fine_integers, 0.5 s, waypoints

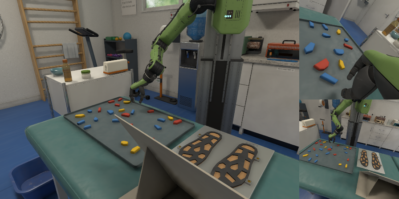R 275 -482 65, 1 -4 -100, 4 -100 4, 13, tips 15 27 124, 15 67 125, 6 44 74, -10 40 66. Base. Camera 1209 -181 452, -91 -22 -36, -23 97 -2
27535,-48157,6508,31010,679,92,1286,1495,2727,12443,1506,6661,12550,618,4364,7415,-991,4028,6584,0,0,0

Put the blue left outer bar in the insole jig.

28059,-48571,5990,31017,677,72,1332,1528,2670,12408,1528,6696,12506,608,4332,7493,-963,4006,6663,-5,0,334
